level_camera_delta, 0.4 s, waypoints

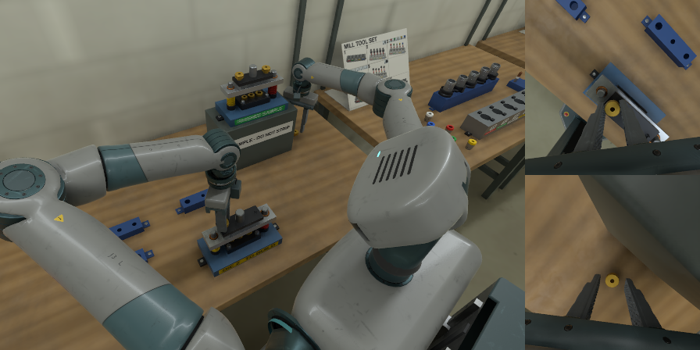R 179 818 1066, 1 100 0, -90 1 44, 46. L -71 708 498, -1 100 0, 13 0 99, 28. Base. Camera 862, 3 72 69, 100 -5 0

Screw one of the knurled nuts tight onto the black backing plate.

R500499499 L501501500500586500472 B500500500
